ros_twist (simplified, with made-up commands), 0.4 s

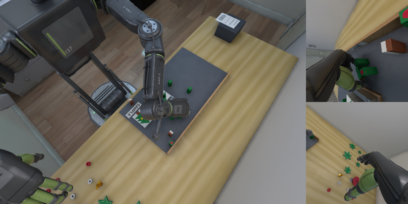R 479 -335 274, 0 0 -100, 100 0 0, 96, tips 15 -12 123, 21 106 124, 4 106 125, -13 107 122, -28 104 102. L 586 97 27, -28 42 -86, -83 -56 0, 29, tips 15 -16 125, 15 -77 125, 6 -43 74, -10 -40 66, -22 -39 59. Base. Camera 673 -151 672, -28 28 -92, 77 64 -4

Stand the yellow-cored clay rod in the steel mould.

right_twist: {linear: {x: 0.000, y: 0.000, z: 0.000}, angular: {x: 0.00, y: 0.00, z: 0.00}}
right_gripper: {position: 0.096}
right_thumb: {thumb_x: 0.000, thumb_y: 0.000, thumb_z: 0.000}
right_index: {index_x: 0.000, index_y: 0.000, index_z: 0.000}
right_middle: {middle_x: 0.000, middle_y: 0.000, middle_z: 0.000}
right_ring: {ring_x: 0.000, ring_y: 0.000, ring_z: 0.000}
right_little: {little_x: 0.000, little_y: 0.000, little_z: 0.000}
left_twist: {linear: {x: 0.001, y: 0.001, z: -0.002}, angular: {x: 0.00, y: 0.00, z: 0.00}}
left_gripper: {position: 0.020}
left_thumb: {thumb_x: 0.000, thumb_y: -0.019, thumb_z: 0.000}
left_index: {index_x: 0.000, index_y: 0.010, index_z: -0.002}
left_middle: {middle_x: 0.000, middle_y: 0.000, middle_z: 0.000}
left_ring: {ring_x: 0.000, ring_y: 0.000, ring_z: 0.000}
left_little: {little_x: 0.000, little_y: 0.000, little_z: 0.000}
cmd_vel: {linear: {x: 0.000, y: 0.000}, angular: {z: 0.000}}
